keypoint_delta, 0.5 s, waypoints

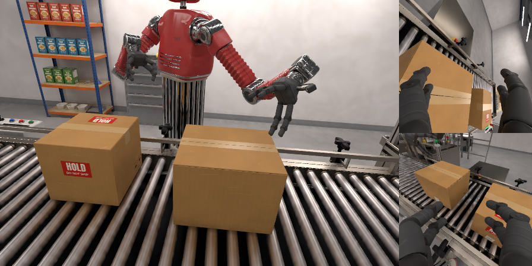R -238 228 1014, 37 51 -78, -88 -7 -46, 81, tips 18 -50 147, 18 47 147, -18 47 147, -18 -47 147. L 216 243 640, -61 49 -62, -57 -82 -8, 126, tips 18 74 147, 18 -74 147, -18 -74 147, -18 74 147. Camera 622, 2 44 90, 100 -5 0

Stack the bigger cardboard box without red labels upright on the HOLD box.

R537536460502491505532500509t500507500i500491500m500491500r500509500 L546525482551505445494514532
